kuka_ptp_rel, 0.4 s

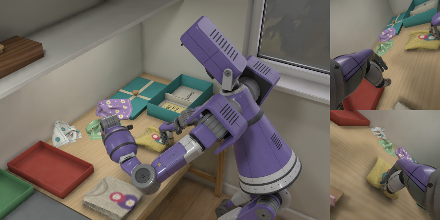R joints 48 24 -58 125 -6 -94 60, 418 -29 40, 9 0 -100, 100 0 9, 0, tips 13 39 124, 22 49 125, 3 50 126, -13 47 122. L joints 64 54 -30 104 71 -72 -10, 529 241 153, 0 0 -100, -77 64 0, 30, tips 15 -24 124, 21 -69 125, 4 -70 125, -13 -70 121. Torso joints 424. Base. Camera -424 1304 1281, 44 -70 -55, -85 -53 0

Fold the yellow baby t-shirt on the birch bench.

R: PTP_REL {A1 -0.06, A2 -0.01, A3 0.72, A4 -0.41, A5 1.62, A6 0.03, A7 -0.31}
R: GRIP(33.5)
R: SET_thumb({thumb_x -3.3, thumb_y -49.8, thumb_z 16.3})
R: SET_index({index_x 2.2, index_y 44.0, index_z 10.9})
R: SET_middle({middle_x -0.7, middle_y 29.7, middle_z 5.5})
R: SET_ring({ring_x -0.8, ring_y 21.5, ring_z 0.8})
